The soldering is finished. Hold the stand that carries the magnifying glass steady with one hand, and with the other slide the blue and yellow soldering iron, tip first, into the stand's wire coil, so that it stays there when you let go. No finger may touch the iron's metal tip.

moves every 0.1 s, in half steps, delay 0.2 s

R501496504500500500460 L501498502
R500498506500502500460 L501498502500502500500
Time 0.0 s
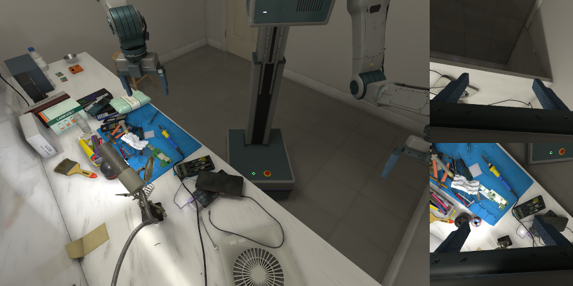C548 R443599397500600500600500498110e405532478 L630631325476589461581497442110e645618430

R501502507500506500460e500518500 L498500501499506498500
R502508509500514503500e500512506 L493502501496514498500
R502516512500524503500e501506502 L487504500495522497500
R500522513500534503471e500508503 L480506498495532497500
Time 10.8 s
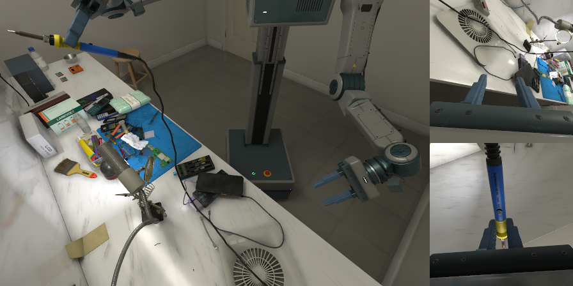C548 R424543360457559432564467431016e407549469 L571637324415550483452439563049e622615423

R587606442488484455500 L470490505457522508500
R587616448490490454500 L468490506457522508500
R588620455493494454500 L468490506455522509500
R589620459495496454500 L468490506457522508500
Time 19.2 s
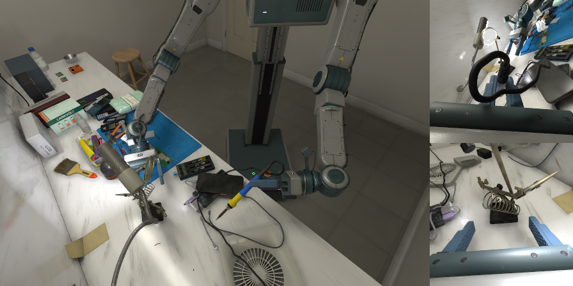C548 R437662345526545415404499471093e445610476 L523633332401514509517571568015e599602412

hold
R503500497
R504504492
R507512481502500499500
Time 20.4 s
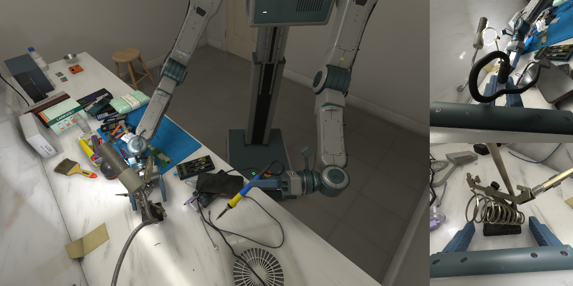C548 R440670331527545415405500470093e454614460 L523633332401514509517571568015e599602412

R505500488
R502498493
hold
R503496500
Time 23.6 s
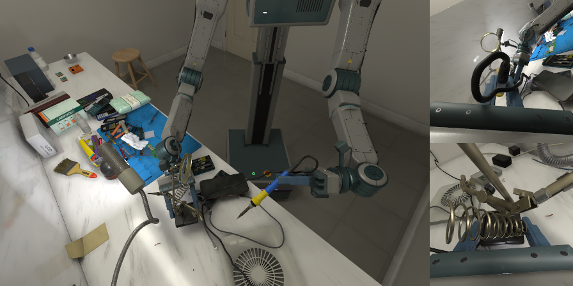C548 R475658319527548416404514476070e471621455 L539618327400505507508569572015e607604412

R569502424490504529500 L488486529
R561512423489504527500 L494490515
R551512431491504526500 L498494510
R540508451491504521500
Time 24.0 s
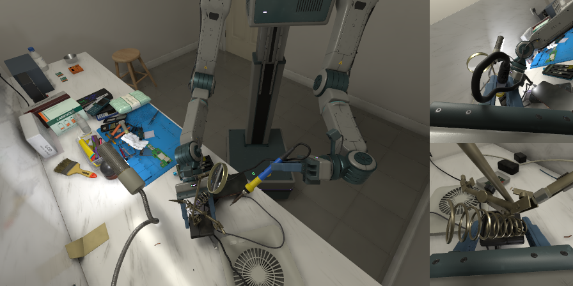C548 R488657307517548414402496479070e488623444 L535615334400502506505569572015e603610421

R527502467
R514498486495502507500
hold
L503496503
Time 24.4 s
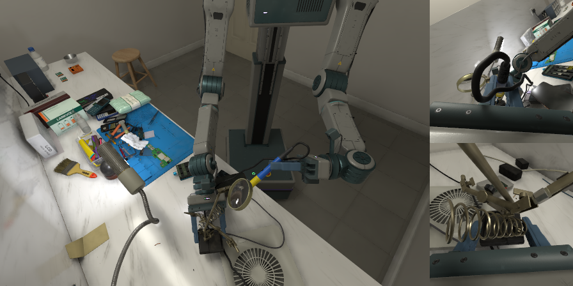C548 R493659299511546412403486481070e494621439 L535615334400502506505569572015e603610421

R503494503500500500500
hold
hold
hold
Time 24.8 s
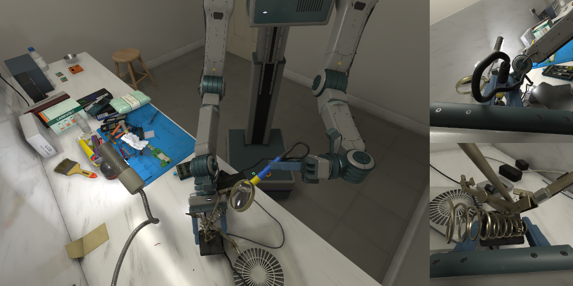C548 R494659299510546412403486481070e495621438 L535615334400502506505569572015e603610421

hold
hold
R500492503
L504494505
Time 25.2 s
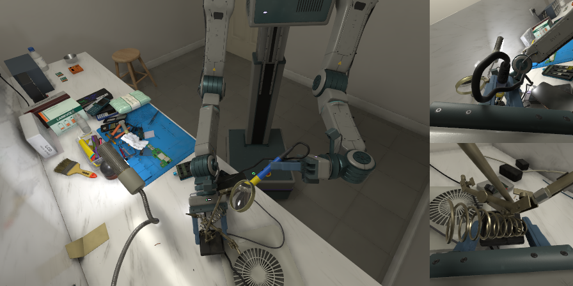C548 R494659299511546412403486481070e495621438 L535615334400502506505569572015e603610421

hold
R501492504
hold
L501496504
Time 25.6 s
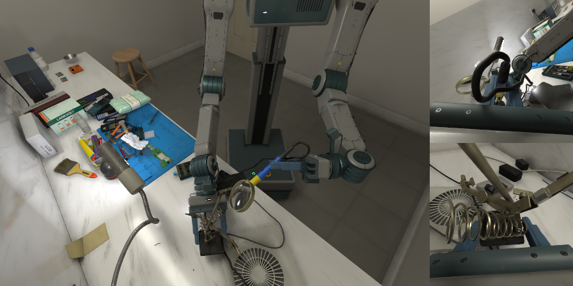C548 R494659299511546412403486481070e495621437 L535615334400502506505569572015e603610421

hold
L500498503501500502500
L500498500504498502500
L496502495510496505500
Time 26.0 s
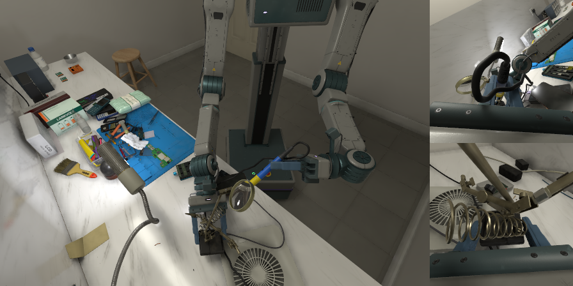C548 R494659299511546412403486481070e495621438 L535615335400502506505569572015e603610421

L492506491515492508500
L484512487516490510500
L476518481516490510500
L469522479514492507500
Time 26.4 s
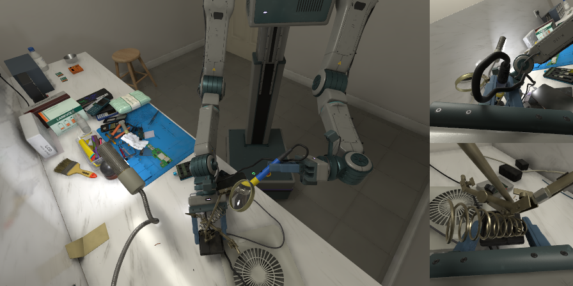C548 R494659299510546412403486481070e495621438 L534616333400498503502565576015e603610421

L464524478
L462524480
L460522481
L462522483
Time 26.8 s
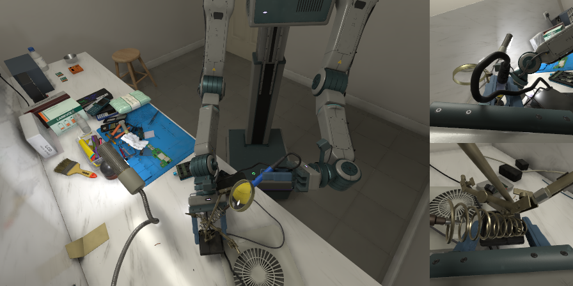C548 R494659299510546412403486481070e495621438 L528620329400495499496559581015e601608419

L462522483
L469518485
L476514487
L484508493
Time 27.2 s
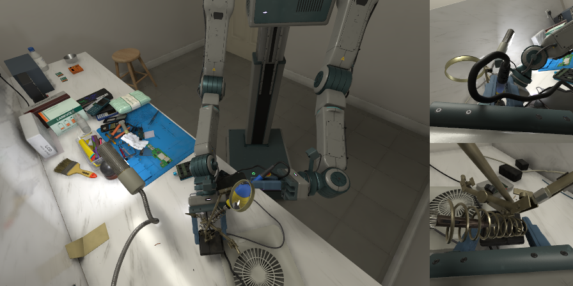C548 R494659299510546412403486481070e495621438 L522624326400494499496559581015e599601412

L489504496
L492502499
L494500500
hold
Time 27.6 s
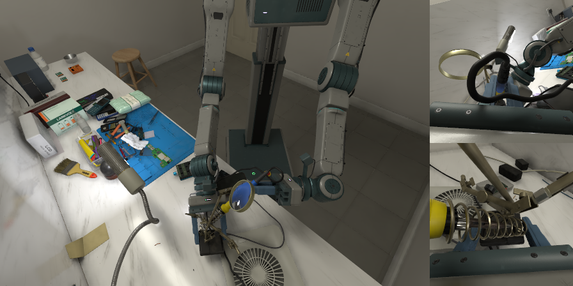C548 R493659299510546412403486481070e495621437 L518627324400494500496559581015e598593404

hold
hold
hold
L498496504499498498540
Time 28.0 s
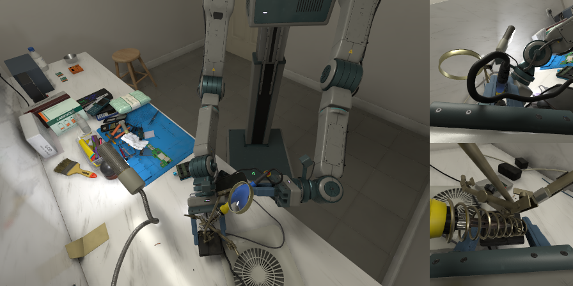C548 R493660299510546412403486481070e495621437 L518627323400494500497559581015e598591402

L498496504499498498540
L498496504500498500540
L498498504500498500540
L498496504500498500540
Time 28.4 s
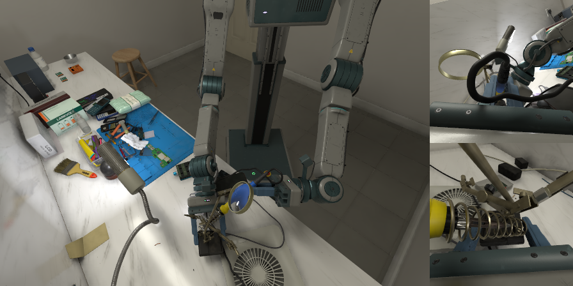C548 R493660299510546412403486481070e495621437 L518627323400494500497559581015e598590402

L501494507497498500535
L504494507
hold
L504494505500500500500
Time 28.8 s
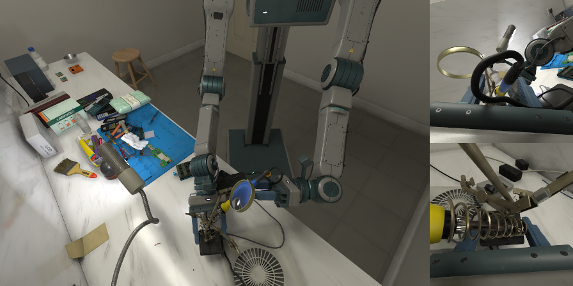C548 R494659299511546412403486481070e495621438 L517627323400494499496559581055e598589401

hold
L505494506
L519494507
L536496509
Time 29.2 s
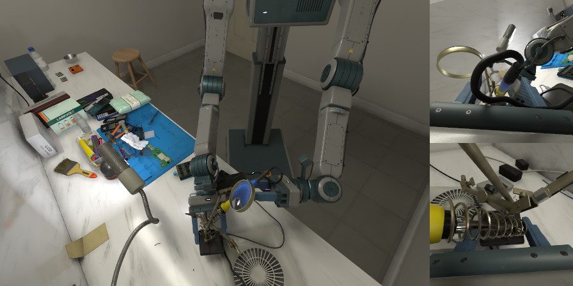C548 R494659299511546412403486481070e495621438 L517627323400495499496559581066e598590401

L569496507
L592498506
L592500506
L573498506
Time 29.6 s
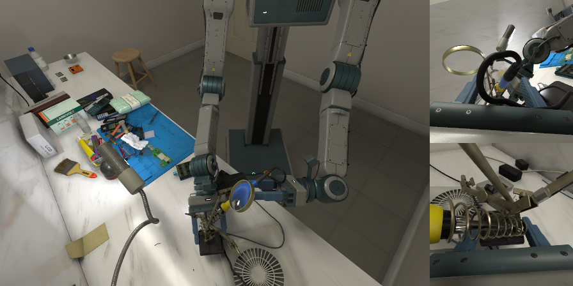C548 R494659299511546412403486481070e495621438 L526628323400495499496559581066e602597406

L544496505
L522496505
hold
hold
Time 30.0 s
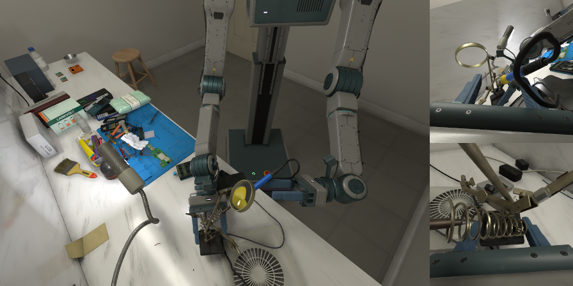C548 R494659299510546412403486481070e495621438 L535628323400495499496559581066e606601409

hold
hold
hold
hold
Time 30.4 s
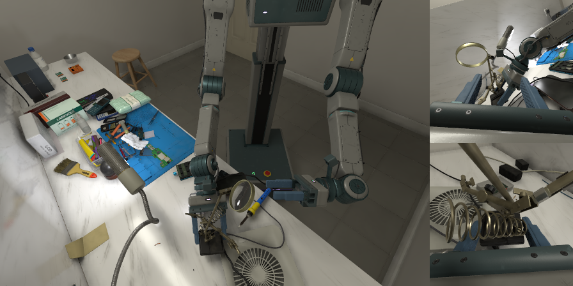C548 R494659299511546412403486481070e495621438 L535628324400495499496559581066e607601409

hold
hold
R501494502500502500500 L507498505503500500480
R498494501500504497500 L514502507508500501500
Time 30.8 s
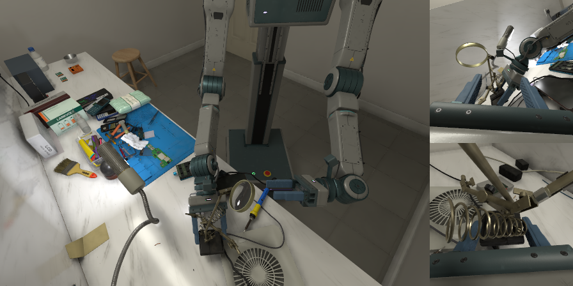C548 R494659299511546412403486481070e495621438 L535628324400495499496559581066e607601409

R497494500500506494500 L529508510517500501500
R493494498499508490500 L542514512527498504500
R490496495498510488500 L556522513535498504500
R489496493498514486500 L563528515542498504500
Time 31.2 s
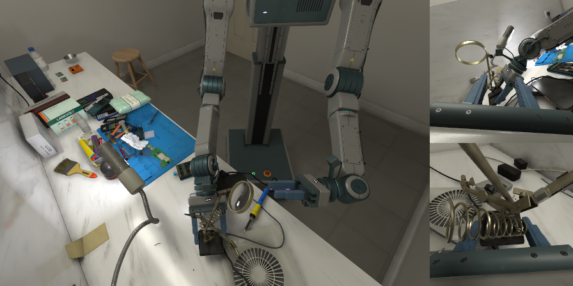C548 R493659299509546412402487483070e495621437 L537629324400494499496554584046e607602409

R488496492500516484500 L568532516545498504500
R488496492500516484500 L568532519548498504500
R486496493500514484500 L566532520548496504500
R489496496500512487500 L561532519548498504500
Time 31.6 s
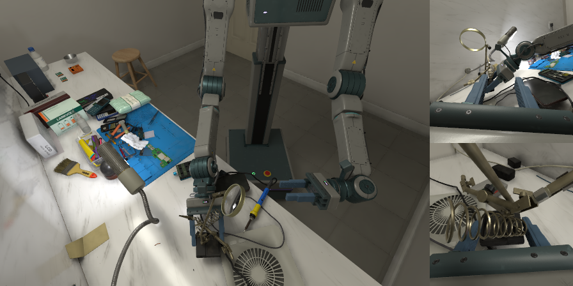C548 R491660297506545411401495490070e495620436 L547634326400493496494533594046e612606412

R490496498499510490500 L556532520548498504500
L554532520548498504500
L549534521548498504500
L545532522548496504500
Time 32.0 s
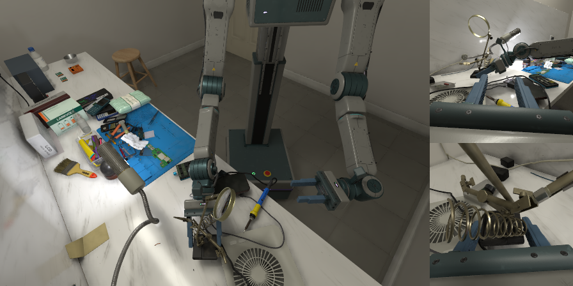C548 R489660296504545411400503497070e495619435 L556640328401492493492507599046e618610416

L538532523548498504500
L535534526548498504500
L529532525548498504500
L522534526548496504500
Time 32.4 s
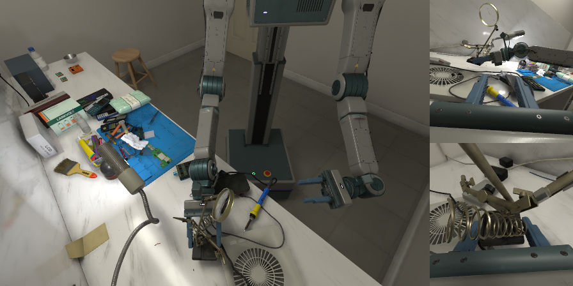C548 R489660296503545411400503498070e495619434 L564646332401493489491479597046e622613421

L515534527548496504500
L510534528548498504500
L506534532548498504500
L500532531548498504500
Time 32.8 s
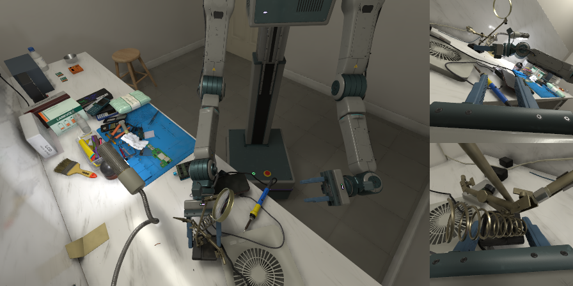C548 R489660296503545411400503498070e495619434 L567652335401494485490453588046e624616425

L496534532548498504500
L490534532548498504500
L484536534548498504500
L480534535547498503500
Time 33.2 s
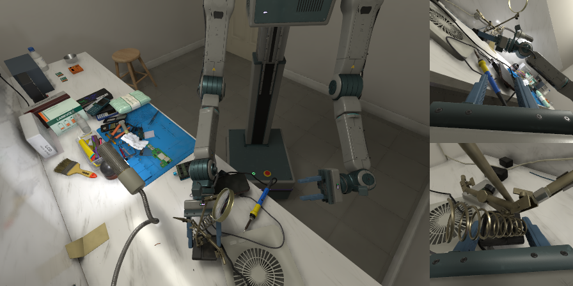C548 R489660296503545411400503498070e495619434 L567659340402497483490429569046e624620431

L477534535547498503500
L474534538547498503500
L471534537548496504500
L468534537548496504500
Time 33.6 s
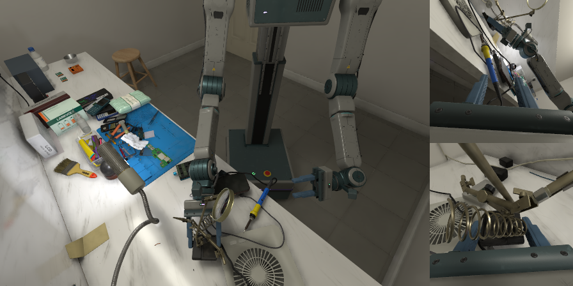C548 R489660296503545411400503498070e495619434 L563665346402500481491413548046e622622436

L470530533545498504500
L473526530539498503500
L481520524530498501500
L487514519520498502500
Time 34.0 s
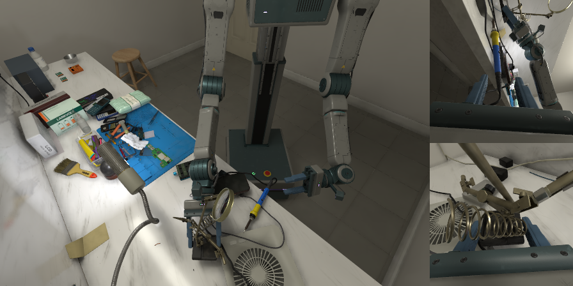C548 R489660296503545411400503498070e495619434 L558671351402503480492403524046e619623440

L493506511
hold
hold
hold
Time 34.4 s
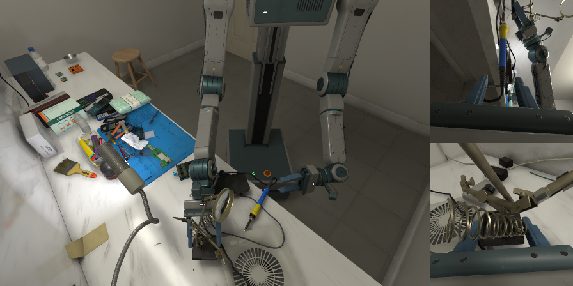C548 R489660296503545411400503498070e495619434 L556673353402504479493401515046e618624442

hold
hold
L494496502502502499500
L484494500
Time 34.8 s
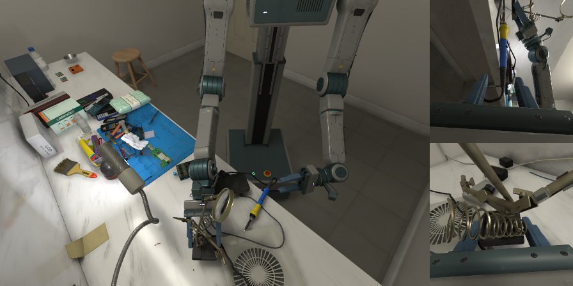C548 R489660296503545411400503498070e495619434 L556673353402504479493401515046e617624442

L468492496505502496500
L455492493505500496500
L447494493505500496500
L448496491
